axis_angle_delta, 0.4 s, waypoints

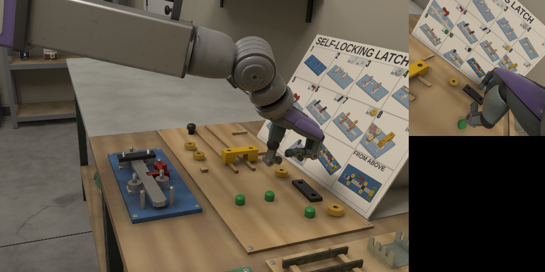R 508 612 60, -7 3 -100, 40 91 -1, 16, tips 17 23 104, 17 73 105, 7 36 87, -8 31 78, -18 32 70. Base. Camera 872 -12 376, -64 68 -35, 72 69 3

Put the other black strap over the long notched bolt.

position: 2.2 1.1 -1.9; rotation: -0.03 -0.08 -1.00 6.9; gripper: 1.6; thumb: 0.0 0.0 0.0; index: 0.0 0.0 0.0; middle: 0.0 0.0 -0.1; ring: 0.0 0.0 -0.1; little: 0.0 0.0 0.0
base: 0.0 0.0 0.0
